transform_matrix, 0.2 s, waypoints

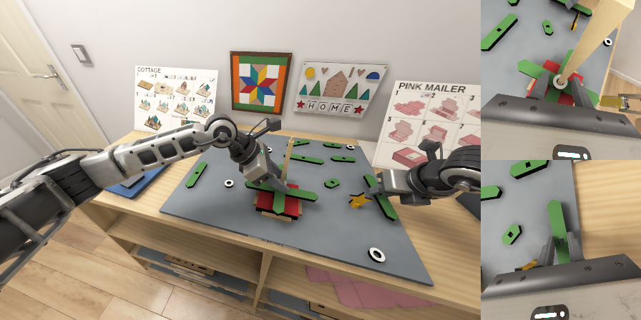R 422 -391 46, 49 -9 -87, -18 -98 0, 25. L 418 -103 92, 0 -71 -71, -100 0 0, 44. Base. Head 1 39. Camera 126 1 400, 77 1 -63, 1 -100 0
right matrix: 0.851 -0.183 0.493 0.422 -0.156 -0.983 -0.095 -0.391 0.502 0.004 -0.865 0.046; gripper: 0.025
left matrix: -0.002 -1.000 -0.002 0.418 -0.706 0.003 -0.708 -0.103 0.708 0.000 -0.706 0.092; gripper: 0.044
base: 0.000 0.000 0.000
head: 0.012 0.686

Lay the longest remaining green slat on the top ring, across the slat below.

right matrix: 0.864 -0.056 0.500 0.422 -0.047 -0.998 -0.031 -0.384 0.501 0.003 -0.865 0.088; gripper: 0.000
left matrix: 0.001 -1.000 0.001 0.418 -0.706 -0.001 -0.709 -0.102 0.709 0.000 -0.706 0.092
head: 0.013 0.686
